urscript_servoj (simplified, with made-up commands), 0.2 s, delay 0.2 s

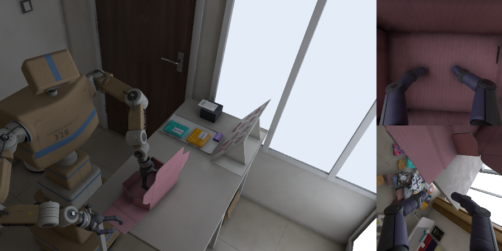R joints 64 53 -62 96 -50 -5 72, 527 -230 75, 49 54 -68, 45 51 73, 44, tips 0 -30 146, 0 30 147. L joints 100 -5 -119 65 -60 3 -109, 521 73 18, 30 0 -95, -3 -100 -1, 47, tips 0 32 145, 0 -33 146. Torso joints 420. Base. Camera 1019 -742 1297, -29 69 -66, 88 47 10
right: servoj([1.1146, 0.9289, -1.0789, 1.6787, -0.8649, -0.0918, 1.2613])
right: rq_move(167)
right: set_thumb([0.000, -0.030, 0.146])
right: set_index([0.000, 0.030, 0.147])
left: servoj([1.7533, -0.0896, -2.0850, 1.1293, -1.0421, 0.0471, -1.8977])
left: rq_move(159)
left: set_thumb([0.000, 0.032, 0.145])
left: set_index([0.000, -0.033, 0.146])
set_torso([0.420])
set_base([0.000, 0.000, 0.0000])

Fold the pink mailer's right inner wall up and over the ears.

right: servoj([1.0841, 0.9178, -1.0880, 1.6491, -0.8305, -0.0929, 1.2263])
right: rq_move(166)
left: servoj([1.7220, -0.0988, -2.1046, 1.0970, -1.0231, 0.0476, -1.9124])
left: rq_move(204)
left: set_thumb([0.000, 0.021, 0.143])
left: set_index([0.000, -0.015, 0.142])
set_torso([0.419])
set_base([0.000, 0.000, -0.0002])
